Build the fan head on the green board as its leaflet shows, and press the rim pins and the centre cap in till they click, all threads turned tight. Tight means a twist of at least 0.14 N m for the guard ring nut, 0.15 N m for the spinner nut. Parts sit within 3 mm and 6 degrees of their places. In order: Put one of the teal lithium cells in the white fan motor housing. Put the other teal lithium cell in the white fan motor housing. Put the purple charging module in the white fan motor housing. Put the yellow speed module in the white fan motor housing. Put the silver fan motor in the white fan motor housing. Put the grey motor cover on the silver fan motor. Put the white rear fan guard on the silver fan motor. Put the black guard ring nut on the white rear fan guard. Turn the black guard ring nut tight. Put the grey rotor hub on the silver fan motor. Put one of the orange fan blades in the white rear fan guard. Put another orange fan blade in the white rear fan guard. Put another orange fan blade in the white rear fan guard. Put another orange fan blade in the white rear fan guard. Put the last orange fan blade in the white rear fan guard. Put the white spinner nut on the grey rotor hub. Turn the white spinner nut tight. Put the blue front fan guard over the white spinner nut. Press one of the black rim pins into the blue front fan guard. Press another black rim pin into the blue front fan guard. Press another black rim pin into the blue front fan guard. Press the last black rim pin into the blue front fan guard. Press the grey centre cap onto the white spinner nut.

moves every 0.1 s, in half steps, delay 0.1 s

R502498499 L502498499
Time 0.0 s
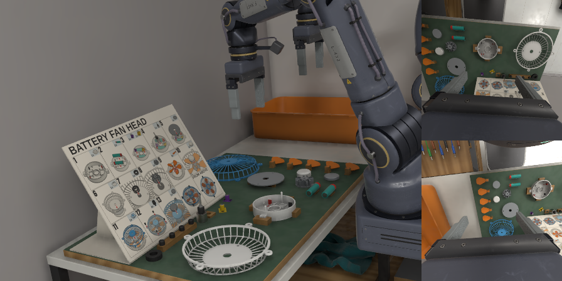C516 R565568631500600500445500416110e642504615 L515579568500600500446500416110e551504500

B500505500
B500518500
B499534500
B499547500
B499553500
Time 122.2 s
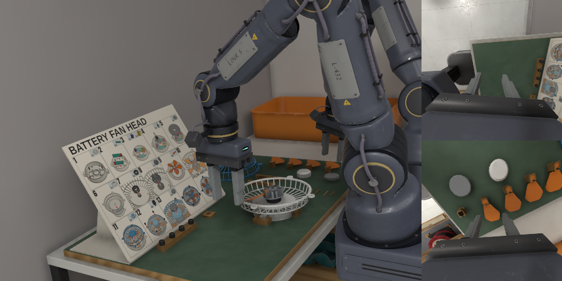C516 R578640640489599513439483578047e602513603 L498607500500600500425500566047e542504452

R499524503
hold
hold
R501500497501500502460
R500500500500500500460
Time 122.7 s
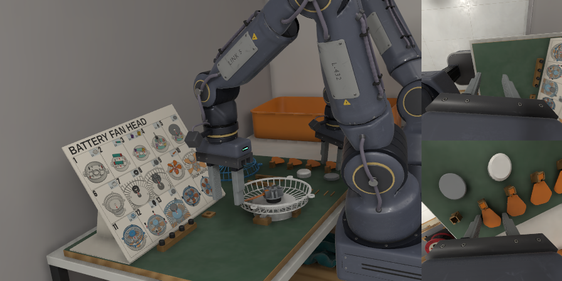C516 R578644640489598514439483578047e601515605 L498607500500600500425500566047e542504452

R500500500500500500460
R501500497500500500460
R501498497
hold
R501494497
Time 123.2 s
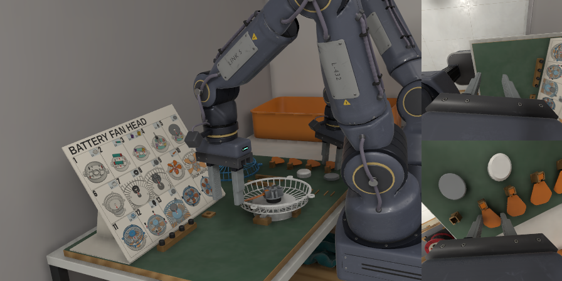C516 R577644640489598514439483578039e601515605 L498607500500600500425500566047e542504452

R501486497
R501484497
hold
R500496500
hold
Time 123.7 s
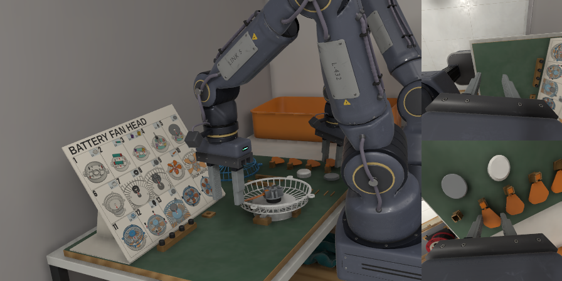C516 R578642640489598514439483578039e601514604 L498607500500600500425500566047e542504452

hold
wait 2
R499498498
hold
hold
R499472498e520486487
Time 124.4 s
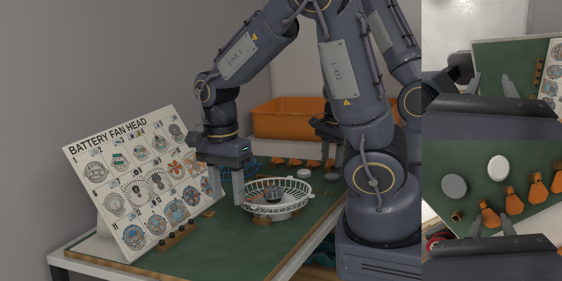C516 R578642640489599514439483578039e601514604 L498607500500600500425500566047e542504452

R498446496
R491430489503494501500
R478434475504486500500
R450450448507470497500
R428470423510456493500
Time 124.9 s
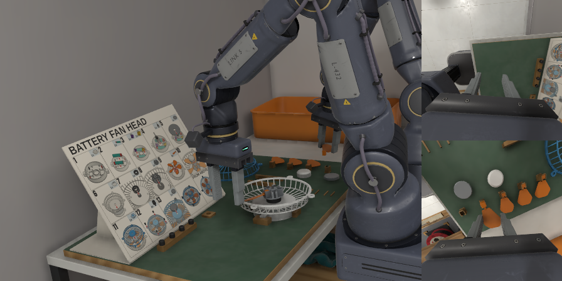C516 R572628635488598515431481569039e608506592 L498607500500600500425500566047e542504452

R416484410514450492500
R413488408515448493500
R412488406515446493500
R412488406512448492500
R412488406514448492500
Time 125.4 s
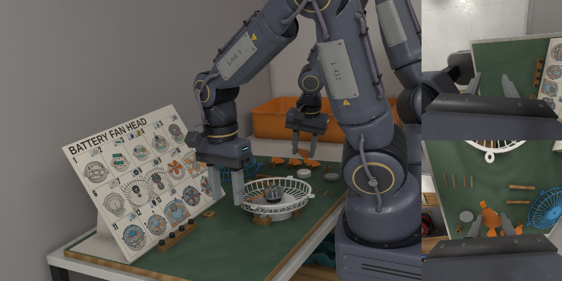C516 R548624611487597522406481527039e597504578 L498607500500600500425500566047e542504452

R413488408514448492500
R413488408515448489500
R414488409515450489500e454514457
R414488411515450489500e456516460
R425492420513456490500
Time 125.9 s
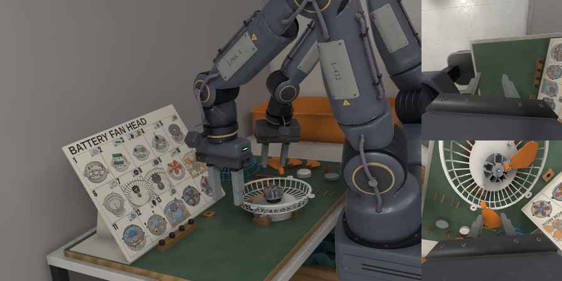C516 R524621586485595529403491479039e584506564 L498608500500600500425500566047e542504452

R448506442508468492500
R470520467505482496500
R489516490502492499500
R498506496
hold
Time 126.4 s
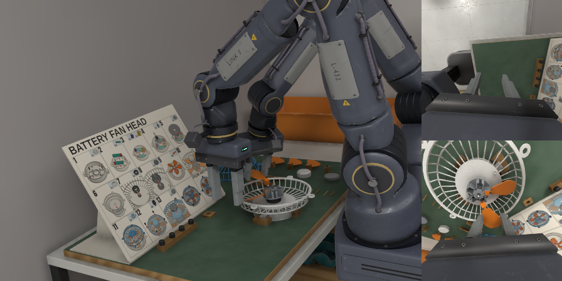C516 R516624578484594530407496463039e577510559 L498608500500600500425500566047e542504452

hold
hold
hold
R503498503
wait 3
R500504500499498494500
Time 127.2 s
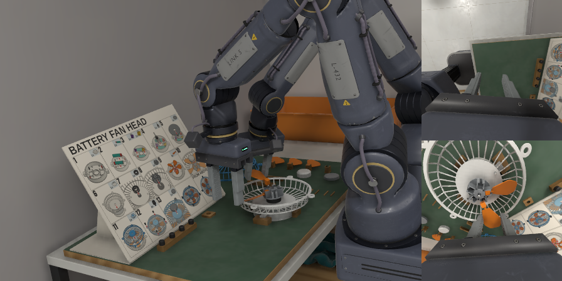C516 R516624578484594530407496463039e577510559 L498607500500600500425500566047e542504452

R500508500497498488500
R501510502499498492500
R503506501
R504504498
R501502497
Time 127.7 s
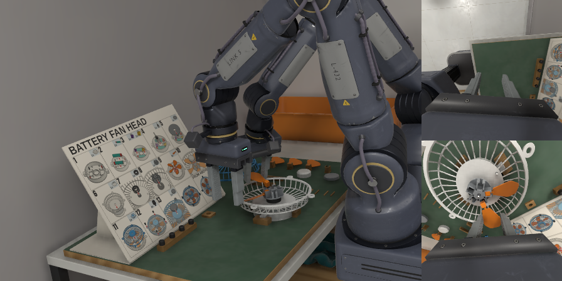C516 R516626578488595529408501461039e575511560 L498608500500600500425500566047e542504452

R500500496500496500500
R499500494497490499500
R499502492492484501500
R499504494484480503500
R498506495475480502500
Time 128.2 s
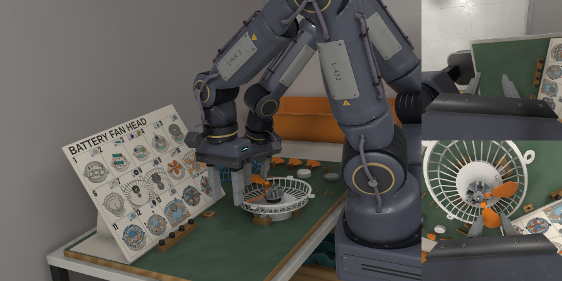C516 R515627576486596525411499454039e575511565 L498608500500600500425500566047e542504452

R498508496470482500500
R498508496468484497500
R498508495470484496500
R496508495475486494500
R497508497482488493500
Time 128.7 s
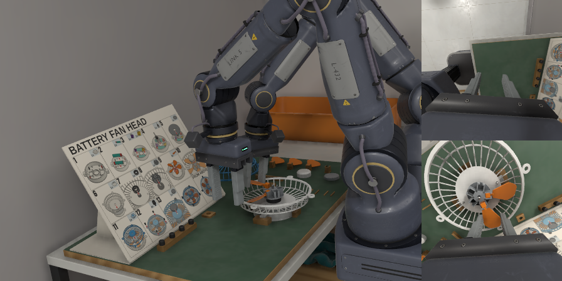C516 R514629575486599497420486442039e577515586 L498607500500600500425500566047e542504452

R499504498490494493500
R502500499497498497500
hold
hold
R500504496503486501500
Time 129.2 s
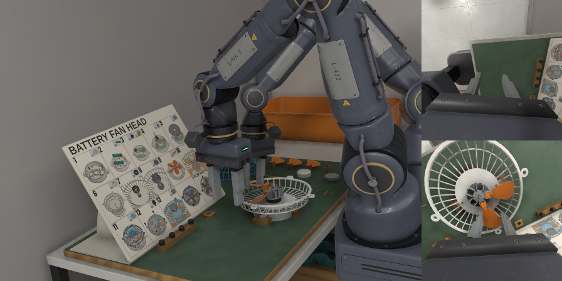C516 R514630575489599489422485440039e576517589 L498607500500600500425500566047e542504452

R498508490503474501500
R496510486503468501500
R496510486501466502500
R497508484500466500500
R498504486500470500500
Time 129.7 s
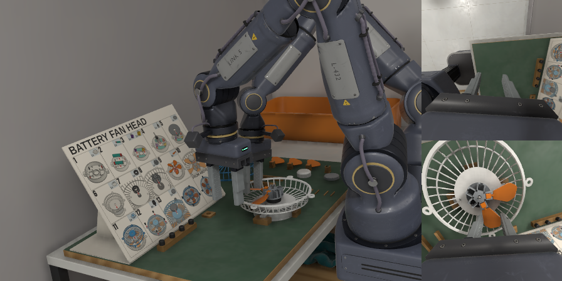C516 R512632572491599489439486422039e573520590 L498607500500600500425500566047e542504452

R500502491500480500500
R503500497
hold
hold
hold
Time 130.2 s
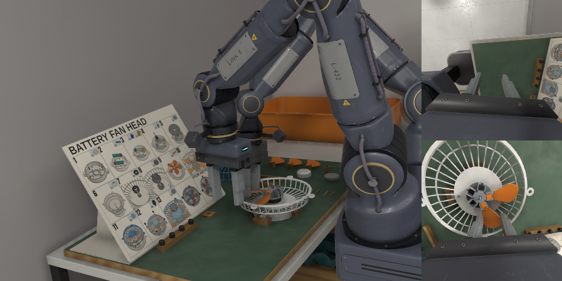C516 R512633571493599488449486415039e572521591 L498607500500600500425500566047e542504452

hold
R502500499
hold
hold
R502500499501500502510
R502500499501500502508
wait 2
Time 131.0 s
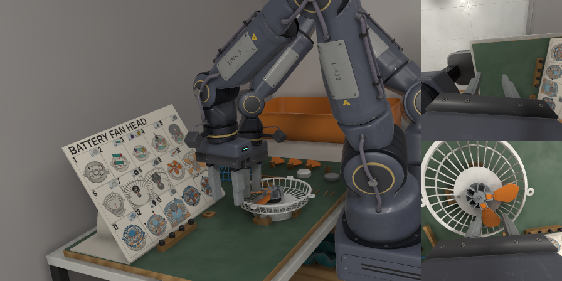C516 R512633570493599488449486415047e572521591 L498608500500600500425500566047e542504452

hold
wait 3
R502470499
R507442506500504500500
R525438531499522498500
R545452561500544496500
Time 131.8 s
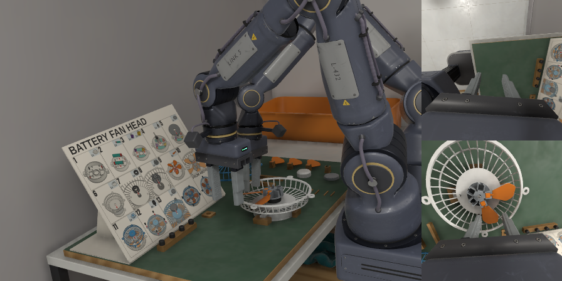C516 R513625571492599488447486417047e578517591 L498607500500600500425500566047e542504452

R561480589505562496500
R571504600505572496500
R573514605503574497500
R574516607504574498500
R575516604504576500500
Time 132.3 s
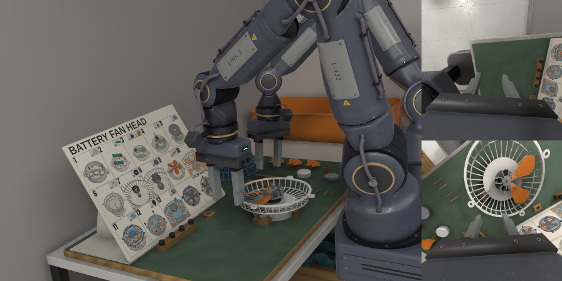C516 R530623596491599495408490461047e592510592 L498607500500600500425500566047e542504452

R575516604504576500500
R572516603503574501500
R576516606503574503500
R575516604502574505500
R574514607503576507500
